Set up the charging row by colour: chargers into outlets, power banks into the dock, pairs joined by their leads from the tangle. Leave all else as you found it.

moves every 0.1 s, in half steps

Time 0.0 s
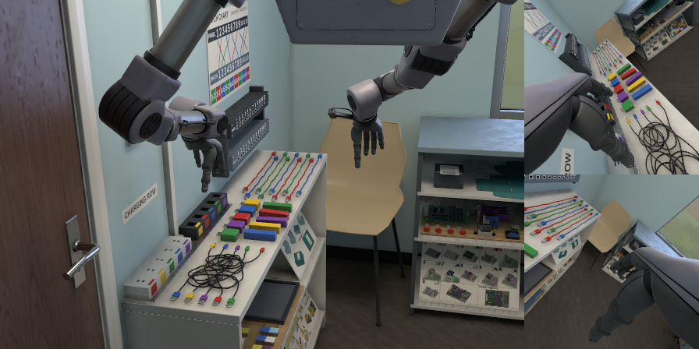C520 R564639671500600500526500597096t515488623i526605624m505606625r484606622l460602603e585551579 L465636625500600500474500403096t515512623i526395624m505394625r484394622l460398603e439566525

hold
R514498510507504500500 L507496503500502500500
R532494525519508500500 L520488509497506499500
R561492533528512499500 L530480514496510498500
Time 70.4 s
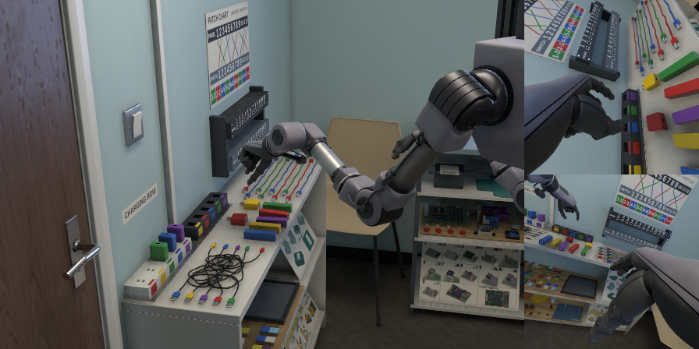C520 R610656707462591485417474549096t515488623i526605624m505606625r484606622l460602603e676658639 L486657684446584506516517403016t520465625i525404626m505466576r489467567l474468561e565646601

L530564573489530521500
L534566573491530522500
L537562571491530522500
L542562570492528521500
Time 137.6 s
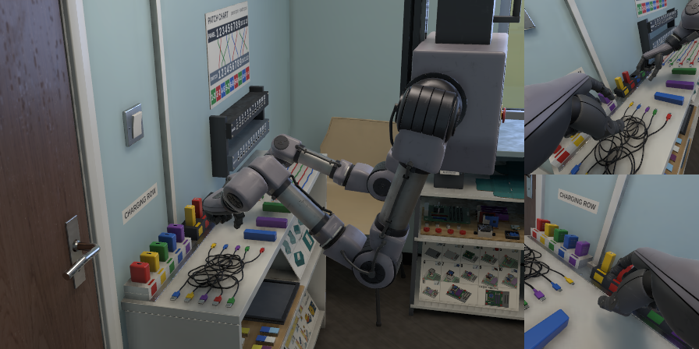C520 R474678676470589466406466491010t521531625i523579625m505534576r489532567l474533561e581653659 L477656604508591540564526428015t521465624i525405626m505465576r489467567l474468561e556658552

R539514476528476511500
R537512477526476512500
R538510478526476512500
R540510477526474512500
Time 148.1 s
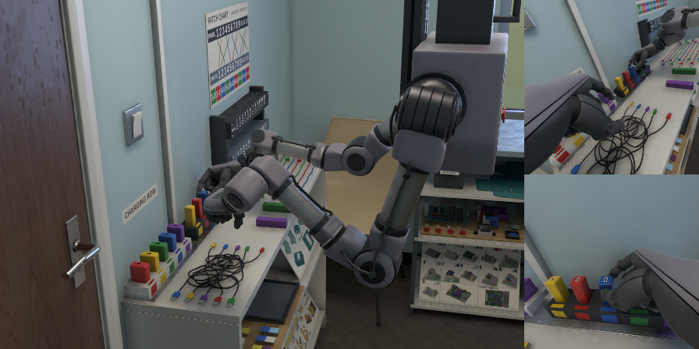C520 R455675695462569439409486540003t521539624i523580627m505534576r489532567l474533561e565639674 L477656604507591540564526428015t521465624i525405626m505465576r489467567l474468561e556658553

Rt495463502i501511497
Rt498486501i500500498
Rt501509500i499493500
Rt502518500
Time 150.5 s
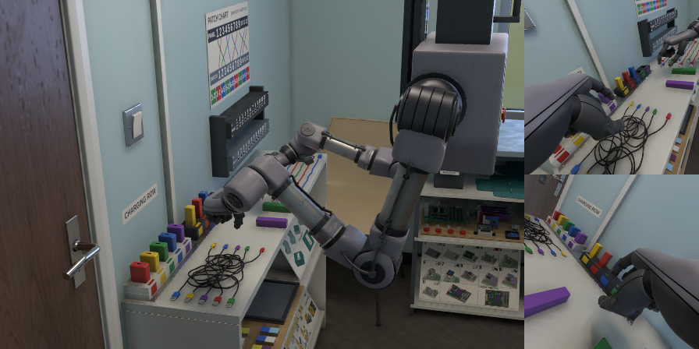C520 R492674701459589480416455469009t521532624i523579625m505534576r489532567l474533561e601650683 L477656604508591540564526428015t521465624i525405626m505465576r489467567l474468561e556658552

R547508503529480512500
R546508506529478512500
R548508508531478511500
R546508509530478510500
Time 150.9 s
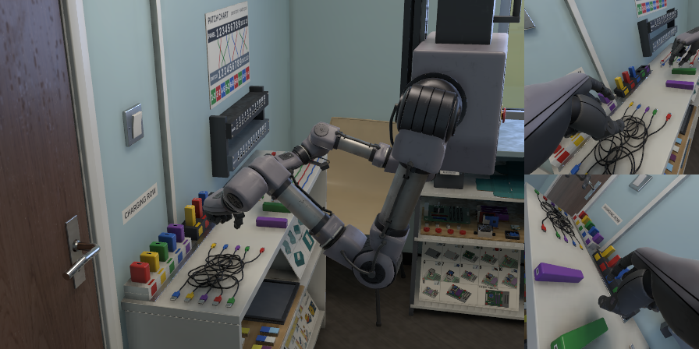C520 R502676703453588494427457447009t521532624i523579625m505534576r489532567l474533561e612649687 L477656604508591540564526428015t521465624i525405626m505465576r489467567l474468561e556658552

R546508509528478511500
R546508509529478512500
R547508511529480512500
R547506511528478511500
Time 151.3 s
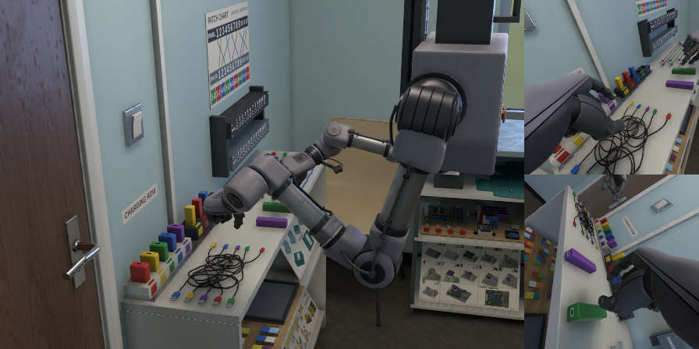C520 R511677706446584505440465428009t521532624i523579625m505534576r489532567l474533561e624646692 L477656604508591540564526428015t521465624i525405626m505465576r489467567l474468561e556658552

R542504511528478511500
R542504511528476511500
R542504507528476511500
R538504504528476511500
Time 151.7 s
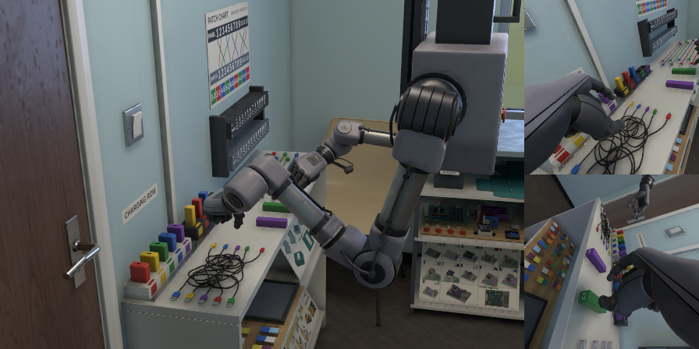C520 R520678708438578512456478413009t521532624i523579625m505534576r489532567l474533561e633639698 L477656604508591540564526428015t521465624i525405626m505465576r489467567l474468561e556658552

R533504503526476512500
R527506502525476510500
R511518503519482507500
R492526503512488504500
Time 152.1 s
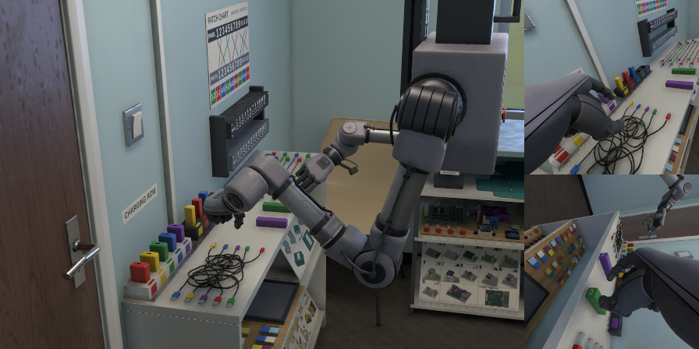C520 R524679709432571514469489405009t521532624i523579625m505534576r489532567l474533561e638635701 L477656604508591540564526428015t521465624i525405626m505465576r489467567l474468561e556658552

R487520499
R493506500
hold
hold
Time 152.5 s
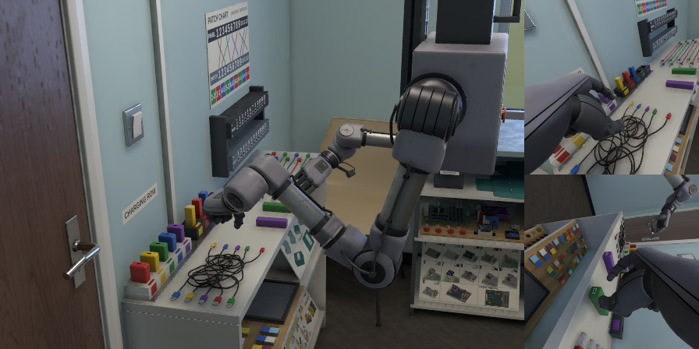C520 R522682709431571514472491404009t521532624i523579625m505534576r489532567l474533561e635638698 L477656604507591540564526428015t521465624i525405626m505465576r489467567l474468561e556658553

R488512503
R475524506
R470528505
R473526505
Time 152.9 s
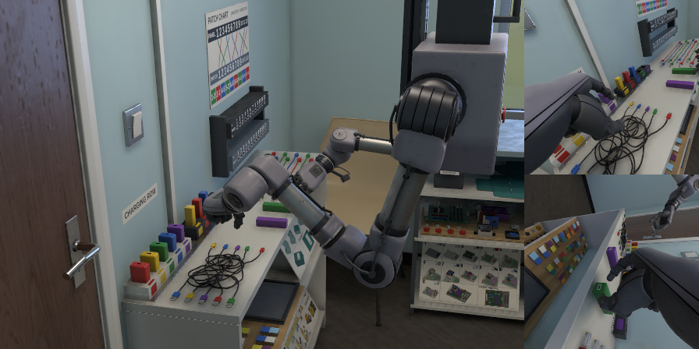C520 R517687710431571514472491405009t521532624i523579625m505534576r489532567l474533561e630643695 L476656604507591540564526428015t521465624i525405626m505465576r489467567l474468561e556658553

R479522504
R485516502
hold
R498502501
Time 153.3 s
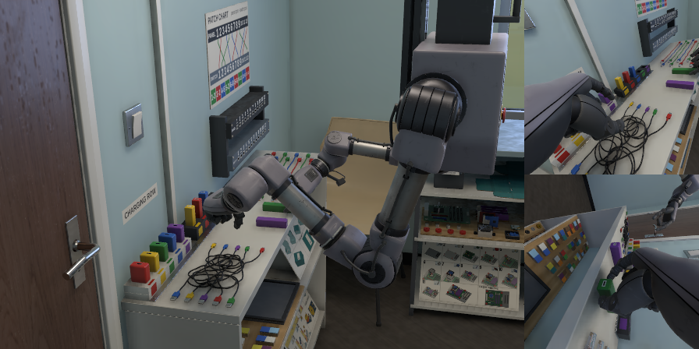C520 R515689710431571514472491405009t521532624i523579625m505534576r489532567l474533561e624645692 L477656604507591540564526428015t521465624i525405626m505465576r489467567l474468561e556658553

hold
hold
Rt500506500i499493500
Rt501513498i499485500
hold
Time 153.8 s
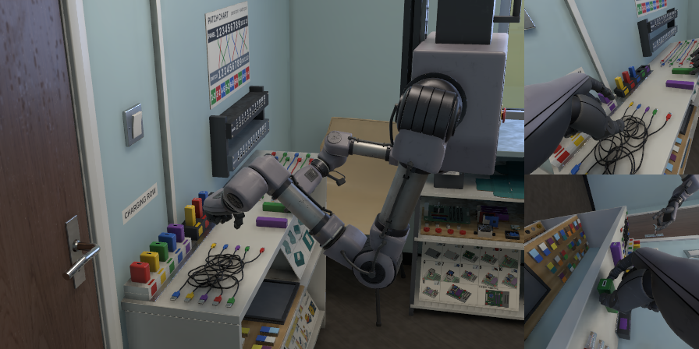C520 R515689710431571514472491405001t521537624i523572626m505534576r489532567l474533561e624645692 L477656604507591540564526428015t521465624i525405626m505465576r489467567l474468561e556658553

Rt501511498i499488500
Rt502516495i498483497
Rt503523492i498482497
Rt503528488
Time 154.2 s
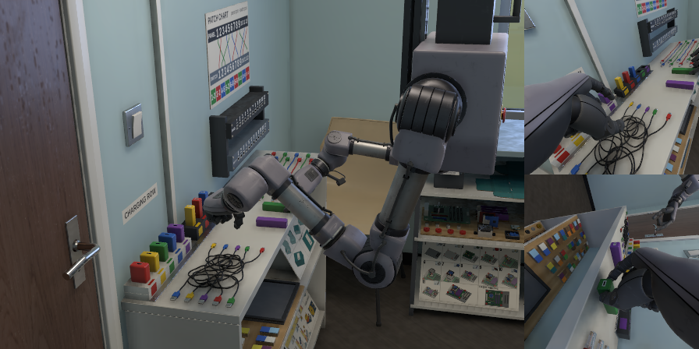C520 R515689710431571514472491405000t521539625i523572628m505534576r489532567l474533561e625645692 L477656604507591540564526428015t521465624i525405626m505465576r489467567l474468561e556658553

Rt504532484
Rt504531484
hold
hold
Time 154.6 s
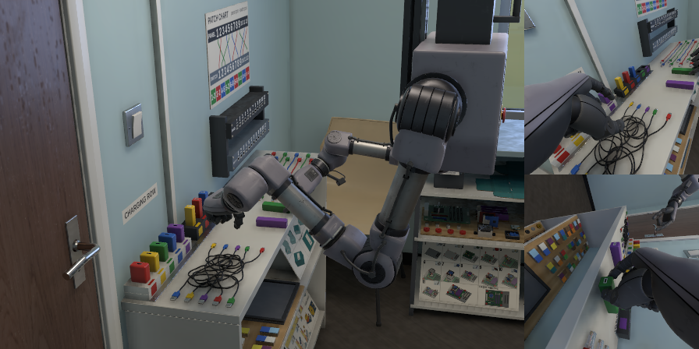C520 R515689710431571514472491405000t521544623i523576628m505534576r489532567l474533561e625645692 L477656604507591540564526428015t521465624i525405626m505465576r489467567l474468561e556658553

R498480501497502499500
R494460501493504497500
R484456505489510493500
R475464506479518489500
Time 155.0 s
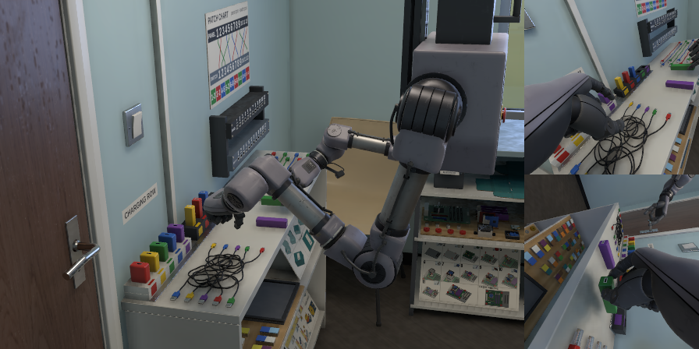C520 R513682711434574513466486407000t521544623i523577628m505534576r489532567l474533561e624644695 L477656604507591540564526428015t521465624i525405626m505465576r489467567l474468561e556658553

R467472504474524488500
R467478504473524487500
R466482502472524485500
R466482502473524487500
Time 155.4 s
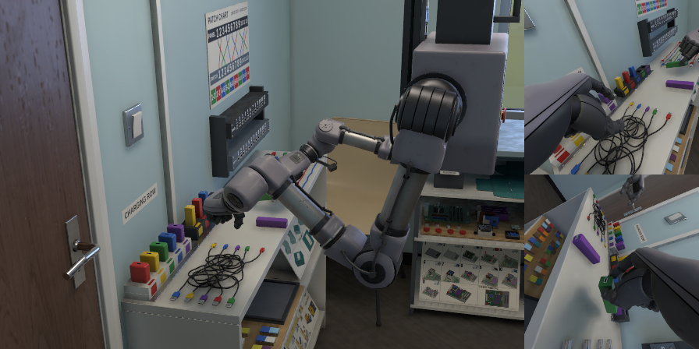C520 R506678711444583507448472419000t521544623i523577628m505534576r489532567l474533561e617645694 L477656604507591540564526428015t521465624i525405626m505465576r489467567l474468561e556658553

R465484501471524488500
R465484501471524488500
R465484501470524486500
R464482499470524486500
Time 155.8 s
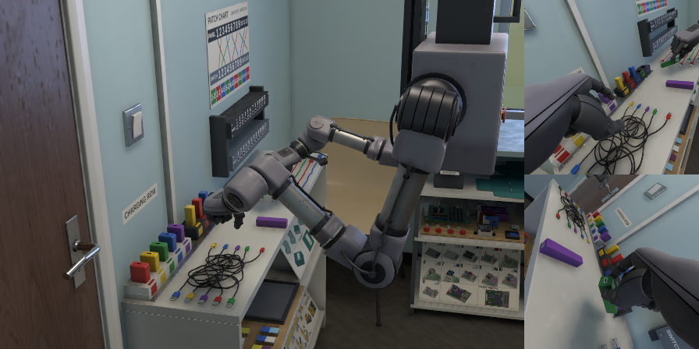C520 R499675711453588497432463437000t521544623i523577628m505534576r489532567l474533561e608646692 L477656604507591540564526428015t521465624i525405626m505465576r489467567l474468561e556658553

R464482499471522488500
R464482499471522488500
R466484498470524486500
R466484498472524485500
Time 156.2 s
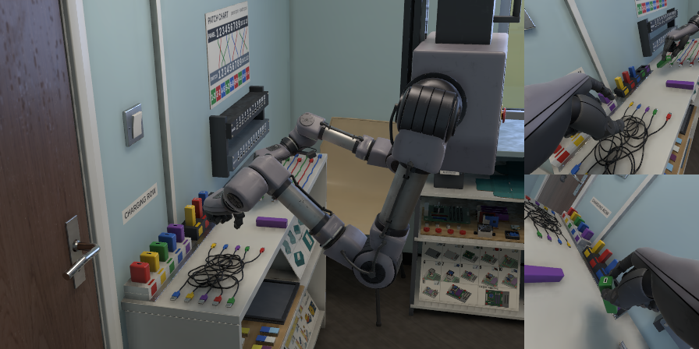C520 R492672710461591484419459458000t521544623i523577628m505534576r489532567l474533561e600646690 L477656604507591540564526428015t521465624i525405626m505465576r489467567l474468561e556658553

R466482498471522488500
R464482499471522488500
R465482501470524486500
R464484499470524486500
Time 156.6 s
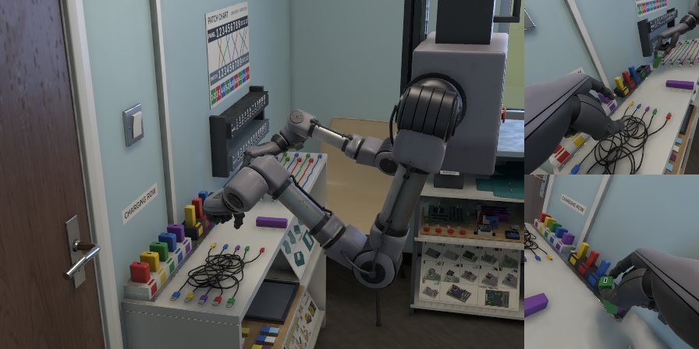C520 R485668709467590471410461481000t521544623i523577628m505534576r489532567l474533561e591645689 L477656604507591540564526428015t521465624i525405626m505465576r489467567l474468561e556658553

R466484498471522488500
R467484500470522486500
R465484501470524486500
R465484501473524487500
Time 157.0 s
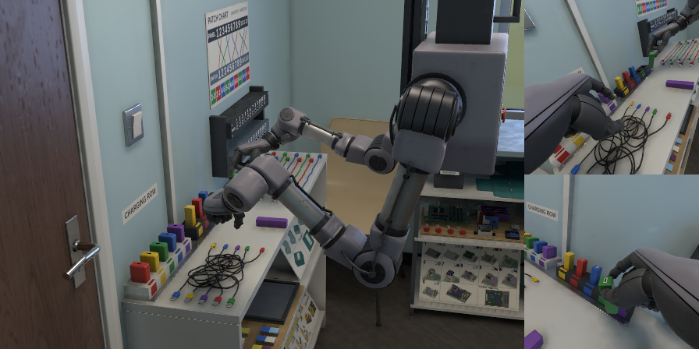C520 R478665709470585456405469505000t521544623i523577628m505534576r489532567l474533561e583642687 L477656604507591540564526428015t521465624i525405626m505465576r489467567l474468561e556658553

R464486499473522487500
R464486499470522486500
R461486501470524486500
R460488499471524488500
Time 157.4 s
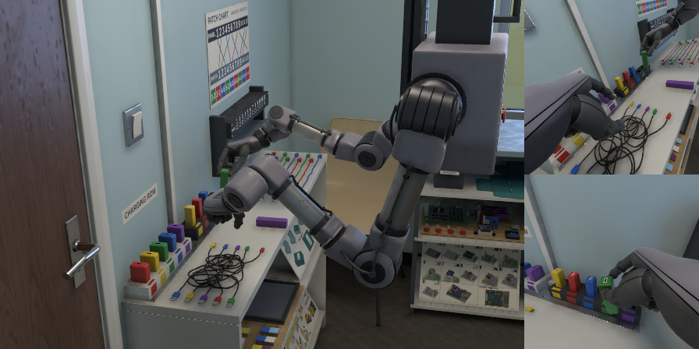C520 R469661708470577443405483526000t521544623i523577628m505534576r489532567l474533561e575639686 L477656604507591540564526428015t521465624i525405626m505465576r489467567l474468561e556658553

R457492499474522488500
R456498502476518489500
R455508504484512493500
R461518506493506497500
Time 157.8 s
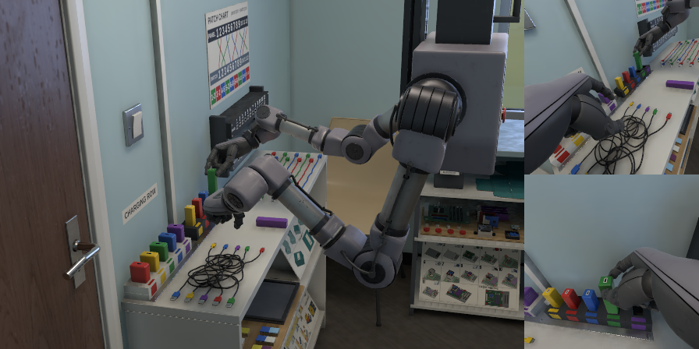C520 R460662708468570436408494538000t521544623i523577628m505534576r489532567l474533561e566634684 L476656604507591540564526428015t521465624i525405626m505465576r489467567l474468561e556658553

R478516502499502498500
hold
hold
hold
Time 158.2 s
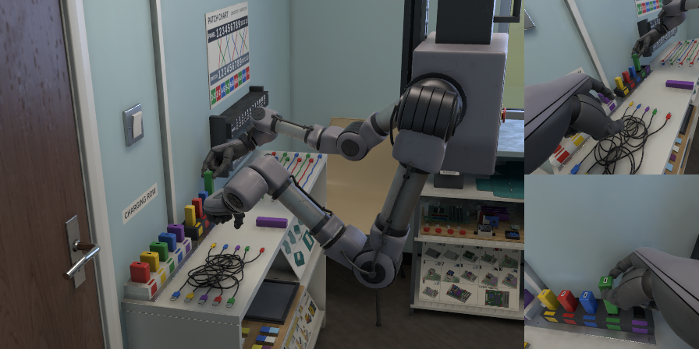C520 R458663708468570436408494539000t521544623i523577628m505534576r489532567l474533561e563631684 L477656604507591540564526428015t521465624i525405626m505465576r489467567l474468561e556658553

R503506501501504502500
R504510500500506504500
R503514498500504504500
R502512499
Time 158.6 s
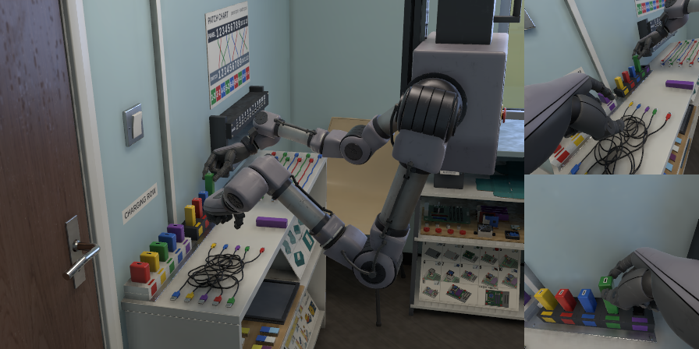C520 R459666708465569437409492541000t521544623i523577628m505534576r489532567l474533561e565633683 L477656604508591540564526428015t521465624i525405626m505465576r489467567l474468561e556658553

R498514501
R498514501
R500510500
hold
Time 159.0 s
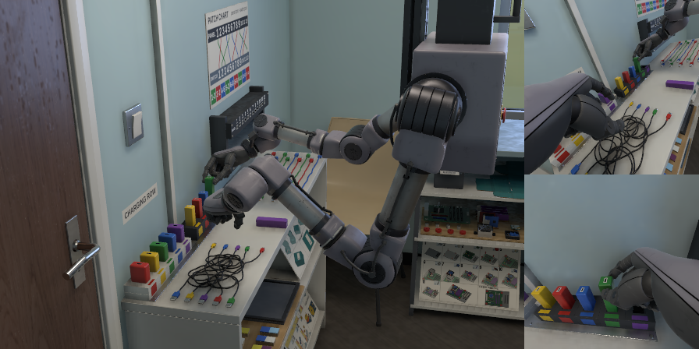C520 R459668708465569437409492541000t521544623i523577628m505534576r489532567l474533561e565633683 L477656604507591540564526428015t521465624i525405626m505465576r489467567l474468561e556658553

hold
hold
R500510500
R500520500
R500522500
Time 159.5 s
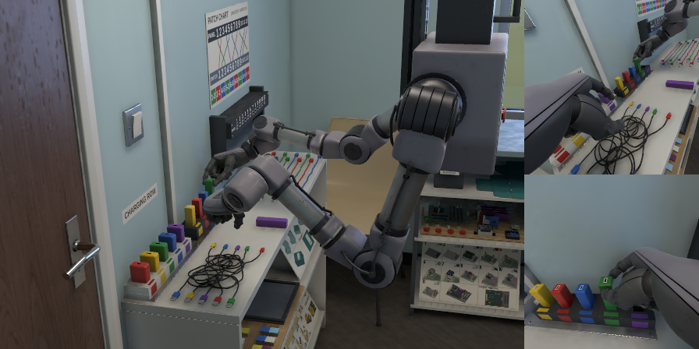C520 R459670708465569437409492541000t521544623i523577628m505534576r489532567l474533561e565633683 L477656604507591540564526428015t521465624i525405626m505465576r489467567l474468561e556658553

R500522500
R500520500
R500516500
R500510500
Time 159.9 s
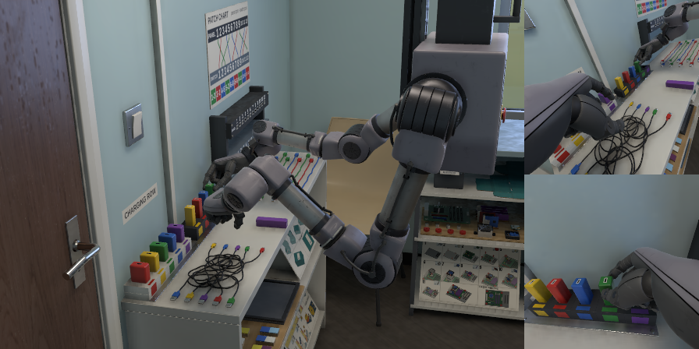C520 R459674708465569437409492541000t521544623i523577628m505534576r489532567l474533561e564633683 L477656604507591540564526428015t521465624i525405626m505465576r489467567l474468561e556658553

R500506500
hold
hold
Rt500483503i501510498
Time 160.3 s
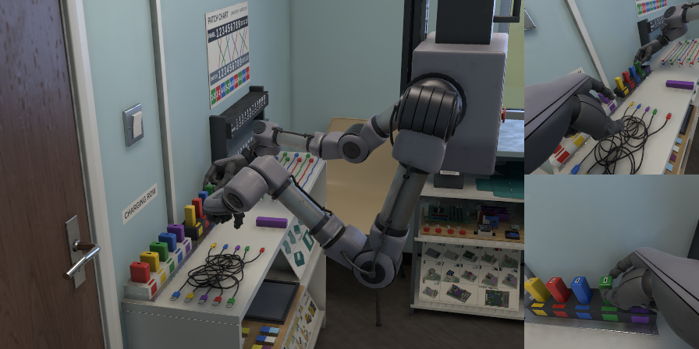C520 R459675708465569437409492541000t521545623i523577628m505534576r489532567l474533561e564632683 L477656604507591540564526428015t521465624i525405626m505465576r489467567l474468561e556658553

Rt501471502i501511497
Rt501466501i501511497
Rt500487500i500502497
Rt499507500i499494500
